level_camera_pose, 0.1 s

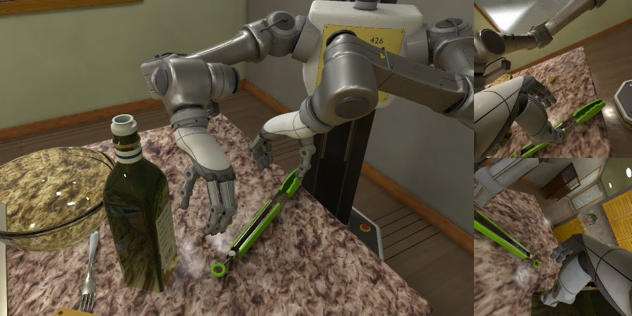R -58 438 470, -25 93 -28, 69 -4 -72, 71, tips 11 7 134, 25 95 136, 6 94 135, -11 95 131. L 97 425 598, 4 100 6, 82 0 -57, 57, tips 13 -14 134, 25 -87 136, 7 -88 136, -11 -88 132. Camera 540, 0 56 83, 100 -1 0
R485610368475593472569496428071t500500500i500500500m500500500r500500500 L524606399504600506582500443057t500500500i500500500m500500500r500500500

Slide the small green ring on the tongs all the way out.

done
